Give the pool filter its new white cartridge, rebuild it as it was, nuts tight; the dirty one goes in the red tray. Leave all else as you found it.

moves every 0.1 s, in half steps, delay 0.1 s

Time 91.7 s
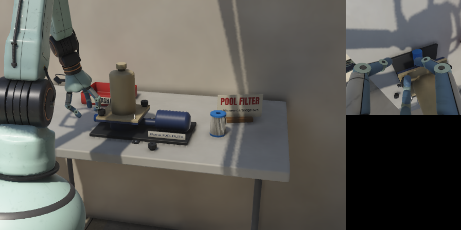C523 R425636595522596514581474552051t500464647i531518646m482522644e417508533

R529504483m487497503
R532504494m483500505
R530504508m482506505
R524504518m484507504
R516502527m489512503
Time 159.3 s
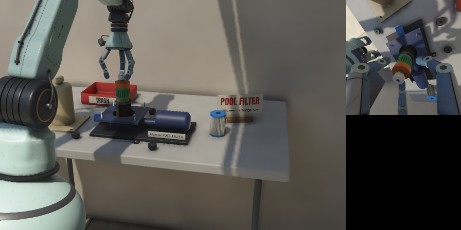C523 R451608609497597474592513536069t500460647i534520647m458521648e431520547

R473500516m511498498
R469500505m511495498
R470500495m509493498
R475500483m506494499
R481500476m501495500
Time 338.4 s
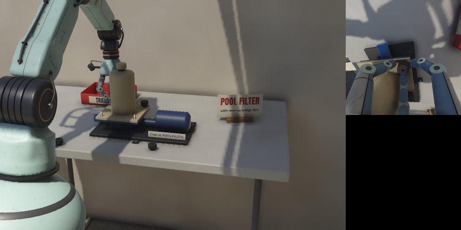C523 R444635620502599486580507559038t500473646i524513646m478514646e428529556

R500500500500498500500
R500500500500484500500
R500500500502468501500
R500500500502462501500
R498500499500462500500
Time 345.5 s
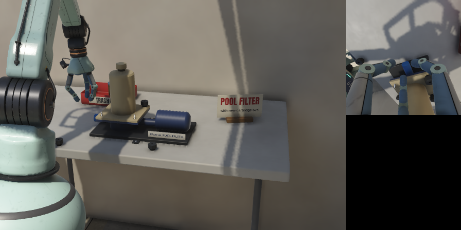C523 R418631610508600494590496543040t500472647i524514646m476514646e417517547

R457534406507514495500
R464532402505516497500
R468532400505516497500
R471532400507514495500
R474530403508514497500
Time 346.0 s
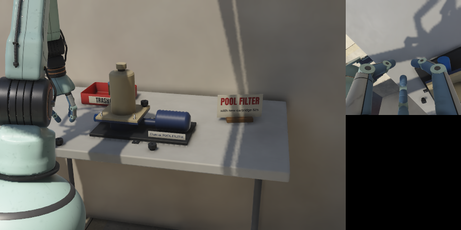C523 R407640584512599500595489529040t500472647i524514646m476514646e413509536

R481524422504512498500
R488516447503510500500
R495510475
R498504490
hold
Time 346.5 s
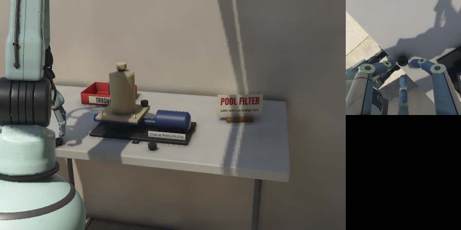C523 R403645569513599503597486521040t500472647i524514646m476514646e411506531

hold
hold
R500512503
R502526504t500505500i496498500m504498500
R500532503
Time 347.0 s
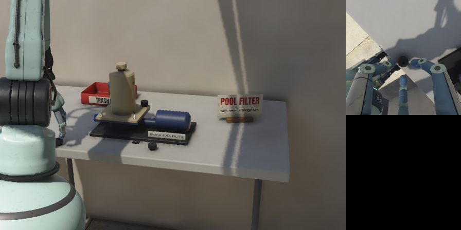C523 R403647569513599503597487521040t500472647i524513646m476514646e411507532

R499528502t500505500i496498500
R500520500t500505500i496498500m504498500
R500512500t500505500i496498500m504498500
Rt500505500i496498500
Ri498499500m499500500
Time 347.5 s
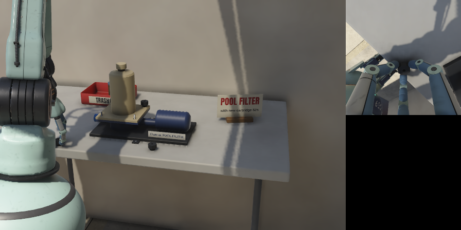C523 R403653570513599503597487521026t500480647i519511647m481511646e410511538

Rt500506497i493496496m507496496
Rt500511494i485491492m515491492
hold
Ri487493493
Ri487493494
R500494500
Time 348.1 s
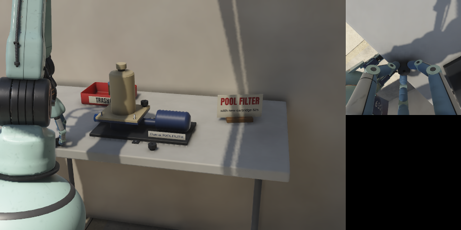C523 R403653570513599503597487521022t500483646i517509646m482510646e410511538

R500488500
R500478500
R504470501498498499500
R516462509500488500500
R528456519500478500500
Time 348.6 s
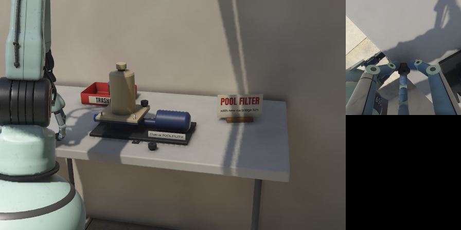C523 R404647570513599503596486523022t500483646i517509646m482510646e411508534

R544454528500470500500
R555458535500466500500
R559462539500464500500
R561464540500464500500
R564468540500464500500
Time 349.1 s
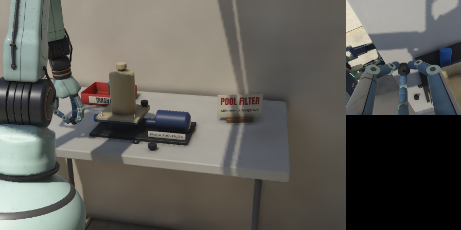C523 R417636578511599507586487550022t500483646i517509646m482510646e417504525

R564468540500464500500
R564468540501464498500
R562470538503466497500
R550478531500472497500
R534486522500480497500i487494494
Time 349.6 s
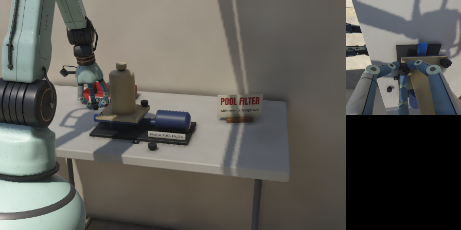C523 R434627589509599510566487574022t500483646i517509646m482510646e421503523

R516492512501490498500
hold
hold
hold
hold
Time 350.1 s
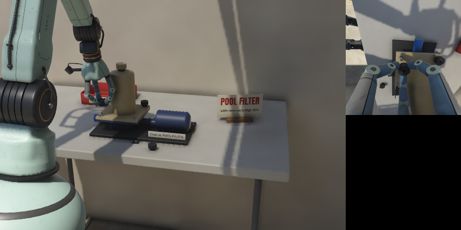C523 R437626591509599511561486578022t500483646i517510646m482510646e422504523

R498516499497500500500
R497528497496500502500
R498526499
R501516498
R500510500
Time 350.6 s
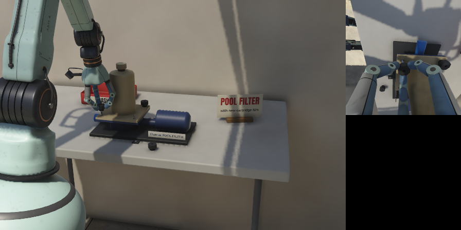C523 R437631591508599509561488578022t500483646i517510646m482510646e423505526

R500508500
R500508500
R500506500
hold
hold
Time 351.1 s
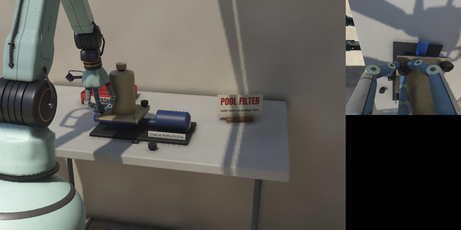C523 R437633591508599509561488578022t500483646i517510646m482510646e423506528

R500500500
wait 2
R500504500
R500510500500502500500
R500510500500512500500
R500506500500522500500
R500504500500530500500i486494493m514493494
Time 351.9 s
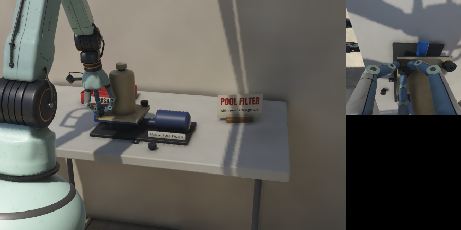C523 R437634591508599509565488575022t500482646i517510646m482510646e423507529

R500502500500536500500i485494492m515492493
R499502502498538499500t499509496i486495493m514492494
R499502502498538499500t499511495i484494492m516491492
R500502500500536500500t499512494i482492490m518490490
R500502500500536500500t499514493i480491489m520489489
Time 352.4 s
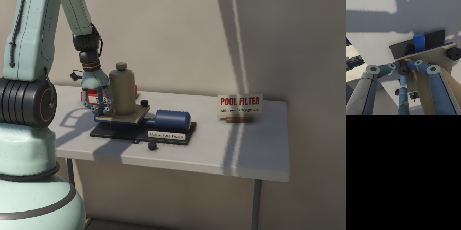C523 R437634591511599505586488549022t500483646i517510646m483511646e423507531

R499502502498536499500
R499502502498534499500t499513494m519488489
R500502500500522500500t499513494
hold
hold
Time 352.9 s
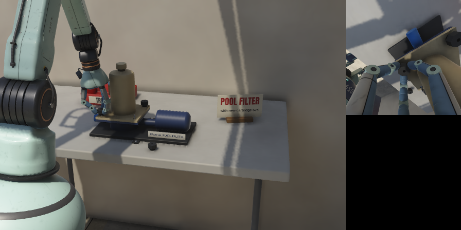C523 R437635591512599502596487524022t500483645i517510646m483511646e422508532

R500500500t499510495i485494492m515491492
R500498500t500503499i495498498m505497498
Rt500499500i501500500m499500500
R500498500501498498500t500497500i503501500m498501500
R500498500502488494500t500495500i504502500m496502500
R500500497505478491500t500482500i514508500m486508500
R500500497505472491500t500484500i512507500m488507500
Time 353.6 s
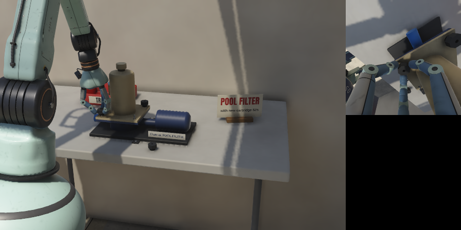C523 R437634591515599504594484530031t500478646i520511646m479513646e422508532

R498498499506472490500t500489500i508505500m492504500
R500498500506472490500
R500500500505474491500i501501501
R497502513502484494500
R492506527
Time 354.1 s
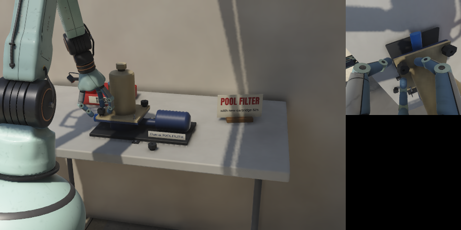C523 R437634591521597513583475550056t500464646i531518646m469518646e421506529

R490510536
R488510532
R486506504
R486500474
R484498467
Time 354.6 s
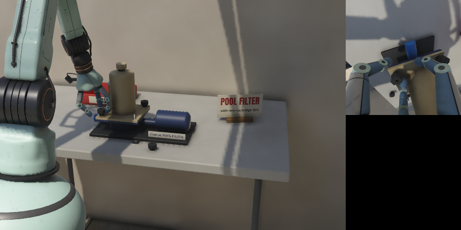C523 R434636596522597513582474551057t500464646i531518647m469520646e420509534

R481500473m500496500
R476500482
R471500491m504492500
R469500505m506492499
R473500516m508493499
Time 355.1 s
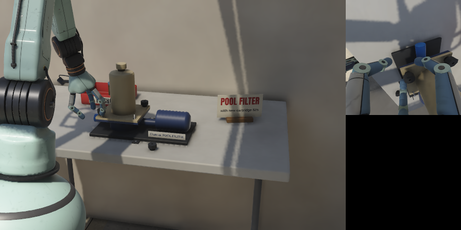C523 R428636591522597514582474551060t500464646i531518647m463520648e418507530

R483500525m509495498
R493500529m509497498
R505502531
R515502529m504502500
R525502520m501506501
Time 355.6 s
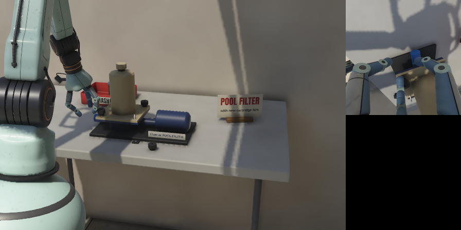C523 R425636597522597513582474551052t500464646i531518647m471508645e417508534

R533504508m497510502
R534504495m492513504
R530504484m488515505
R521504473m484513505
R509504468m484510503
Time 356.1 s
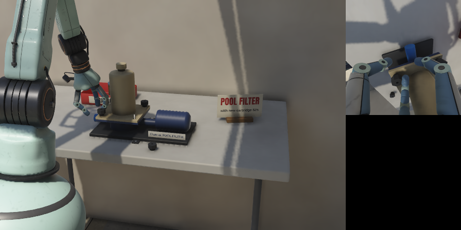C523 R432636598522597514582474552052t500464646i531518647m478520645e419509534

R495502469m488505501
R486500474m492501500
R478500486m500494500
R473500495m504493500
R472500505m506492499
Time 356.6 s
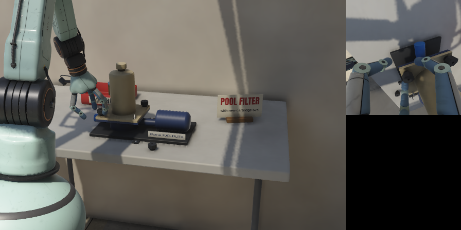C523 R429636591522597514582474551063t500464646i531518647m462525647e419507531

R476500516m509491499
R482500527m511491498
R494500532m514494498
R506502532m512497498
R516502527
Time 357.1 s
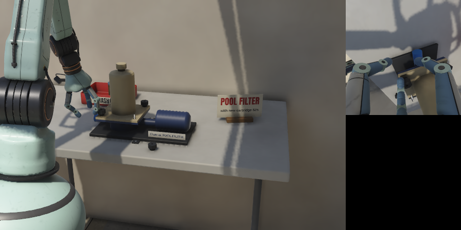C523 R425636596522597513582474551054t500464646i531518647m468510646e417508533

R525502520m503505501
R533504508m499509502
R534504495m493511504
R529504483m489514504
R518504473m484511505
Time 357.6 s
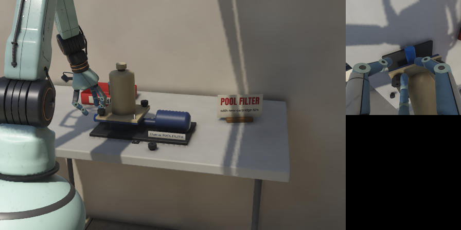C523 R431636599522597513582474551046t500464646i531518647m483512643e419509535

R506504468m484509503
R495502469m487505502
R486500474m491500501
R478500483m495496500
R473500492m499495500
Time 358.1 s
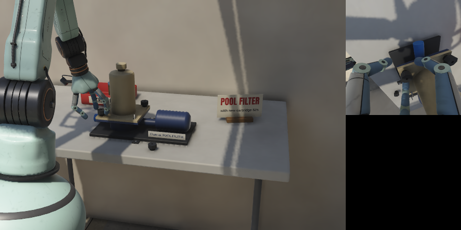C523 R431636592522597514582474552062t500464646i531518647m464527648e419507531

R474500493m502493499
R479500490m505490499
R488500492m506490499
Rm505496499
hold
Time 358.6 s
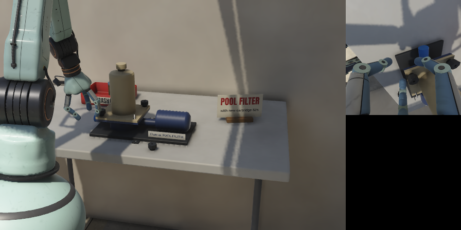C523 R426636590522597514582474551058t500464646i531518647m465517647e417506530

Rm503501500
R500500503
R497500519
R495500533
R498502536
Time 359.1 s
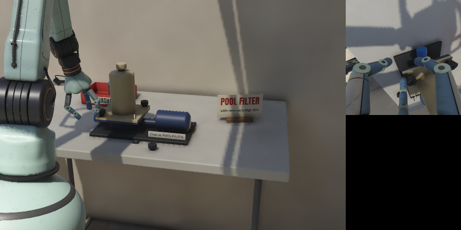C523 R425636591522597514582474551056t500464646i531518647m469518647e417507531

R504500532m502503500
R512502529m504507501
R523502525m505511501
R531504516m503516502
R536506502m497519503
